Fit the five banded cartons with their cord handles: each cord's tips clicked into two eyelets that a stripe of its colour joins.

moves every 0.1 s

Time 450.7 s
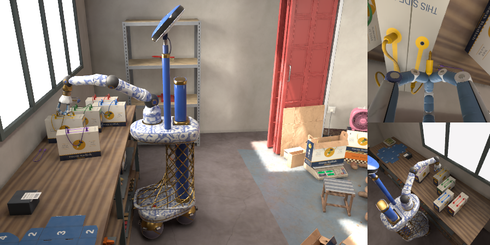C521 R278700819477597491486488402000t500491633i507505634m496502633e374639816

R500485500
R500490500
hold
R500498500
hold
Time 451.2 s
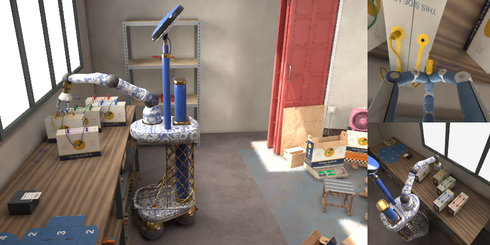C521 R278696819477597491486488402000t500491633i507505634m496502633e374638817

hold
hold
R501499501500501501500
R502498502500504502500
R503496504501508504500e512493488
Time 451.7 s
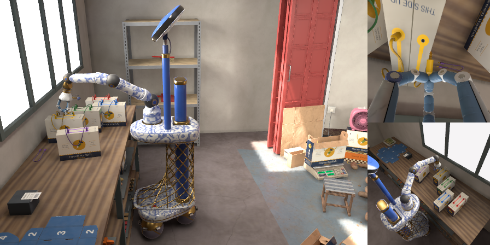C521 R279696820475596493482488402000t500491633i507505634m496502633e375637816

R504494506501512507500e518489484
R506493507501516509500e524486482
R507493509500519511500t500504498e528486480
R507495510499520513500i493495495m505497496
R508497509499520513500t500505497i492494494m506496495
